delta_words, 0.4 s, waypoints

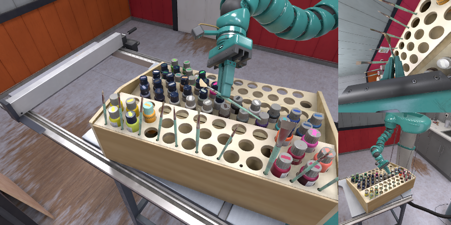R 106 355 415, -19 54 -82, -44 70 57, 5. Camera 609, -4 70 71, 100 6 0

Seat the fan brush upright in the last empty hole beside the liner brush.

R right 48 up 36 near 35 tipnear 1 ccw 12 tipleft 30 close 5
